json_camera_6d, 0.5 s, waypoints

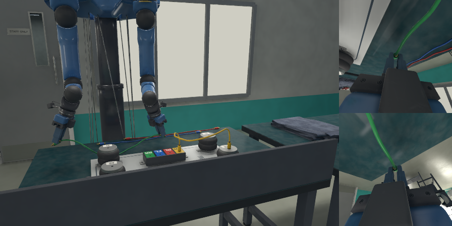R -507 121 1073, -38 92 13, -6 11 -99, 13. L -42 111 1301, 26 83 50, -71 -19 68, 13. Base. Camera 499, -1 -97 -24
{"right": {"position": [-0.507, 0.121, 1.073], "rotation": [0.923, 0.384, -0.014, -0.062, 0.112, -0.992], "gripper": 0.013}, "left": {"position": [-0.042, 0.111, 1.301], "rotation": [-0.659, 0.526, -0.537, -0.706, -0.187, 0.683], "gripper": 0.013}, "base": [0.000, 0.000, 0.000]}

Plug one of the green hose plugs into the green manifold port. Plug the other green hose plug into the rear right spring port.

{"right": {"position": [-0.358, 0.076, 0.955], "rotation": [0.929, 0.027, -0.370, -0.370, 0.123, -0.921], "gripper": 0.000}, "left": {"position": [-0.041, 0.097, 1.202], "rotation": [-0.435, 0.169, -0.884, -0.884, -0.269, 0.383], "gripper": 0.000}, "base": [0.000, 0.000, 0.000]}
